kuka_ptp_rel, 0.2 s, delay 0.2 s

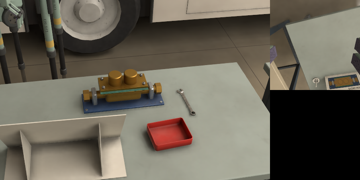R joints 47 123 -53 98 -48 115 -107, 565 100 304, 0 0 -100, 0 100 0, 120. Torso joints 604. Base. Camera 1890 650 1130, -76 -1 -65, -4 100 3

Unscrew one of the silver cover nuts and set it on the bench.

SET_base({forward 13.8, left 39.1, turn_left 0.48})
